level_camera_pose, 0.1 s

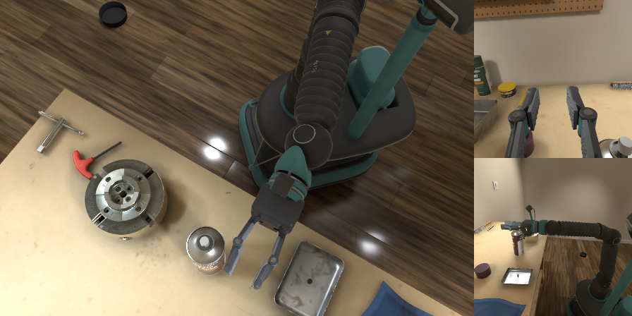R 23 684 81, -46 0 -89, -89 1 46, 34. Camera 1779, 1 93 36, 100 -2 0
R506671270454500411411501546034

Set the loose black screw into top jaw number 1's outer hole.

R511677268449511415414504552034
